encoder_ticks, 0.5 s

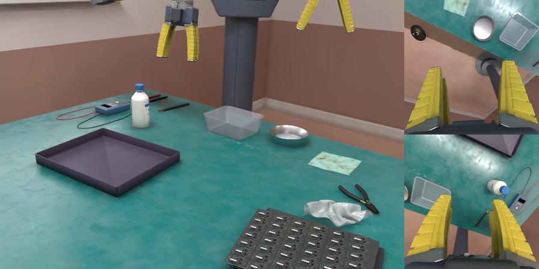R joints 71 45 -73 109 111 -123 125, 585 -269 983, 14 -10 -99, -38 -92 4, 81. L joints 85 32 -76 94 131 -126 94, 626 163 1076, 0 0 -100, -19 -98 0, 110. Camera 1799 -234 1217, -93 4 -37, 3 100 2
2858,2562,1223,3293,3315,653,3468,81,3017,2408,1180,3113,3538,612,3122,110

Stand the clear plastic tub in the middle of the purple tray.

2844,2387,1101,3275,3150,601,3830,80,2997,2532,1208,3157,3553,592,3054,110
